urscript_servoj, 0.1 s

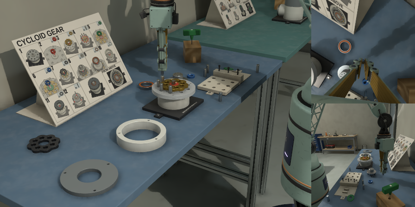R joints 23 29 120 0 30 -24, 616 -249 61, 0 0 -100, 2 -100 0, 10. Torso joints 31. Base. Camera 363 1304 653, 16 -88 -44, -99 -17 -2
servoj([0.4005, 0.5133, 2.1003, -0.0018, 0.5228, -0.4240])
rq_move(240)
set_torso([0.031])
set_base([0.000, 0.000, 0.0000])

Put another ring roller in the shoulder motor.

servoj([0.3358, 0.4539, 2.1522, 0.0012, 0.5367, -0.3636])
rq_move(255)
